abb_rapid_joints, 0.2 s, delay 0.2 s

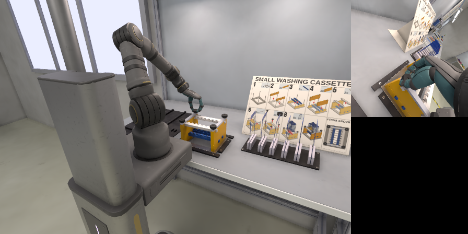R joints 111 -26 126 117 -20 51 108, 427 24 125, 0 0 -100, 21 -98 0, 16, tips 16 25 106, 18 54 105, 2 55 103. Torso joints 569. Base. Camera -394 -447 502, 74 54 -40, 56 -82 -8
MoveAbsJ [111.2,-26.3,125.7,117.4,-20.2,51.4,107.9], vmax, fine, tool0;
g_MoveTo 16.4;
Set_thumb [16.2,25.2,105.7];
Set_index [17.9,53.9,104.6];
Set_middle [1.7,54.5,102.8];
Set_torso [568.9];
Set_base [0.0,0.0,0.0];

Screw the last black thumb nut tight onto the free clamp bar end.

MoveAbsJ [117.1,-35.7,126.7,106.1,-6.5,66.9,116.3], vmax, fine, tool0;
g_MoveTo 1.9;
Set_thumb [15.9,56.2,92.5];
Set_index [16.9,37.3,97.8];
Set_middle [3.8,39.7,95.4];
Set_base [0.1,-0.1,0.0];
